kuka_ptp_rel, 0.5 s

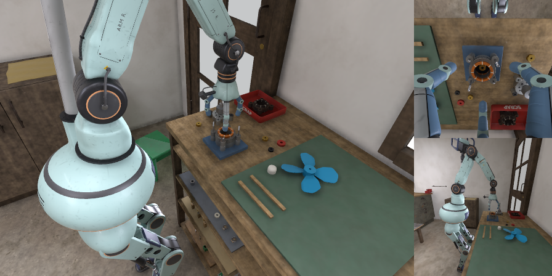R joints 4 14 127 0 32 -64, 360 -30 138, 0 -1 -100, 51 86 -1, 107, tips 0 -62 147, 53 31 147, -53 30 147. Torso joints 282. Base. Camera -101 -642 666, 42 65 -63, 85 -53 1

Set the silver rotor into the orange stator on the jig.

PTP_REL {A1 -7.23, A2 -1.46, A3 -7.01, A4 -1.54, A5 8.37, A6 1.62}
GRIP(72.6)
SET_thumb({thumb_x 0.0, thumb_y 13.1, thumb_z 0.1})
SET_index({index_x -18.6, index_y -10.3, index_z -3.8})
SET_middle({middle_x 17.2, middle_y -9.7, middle_z -3.0})
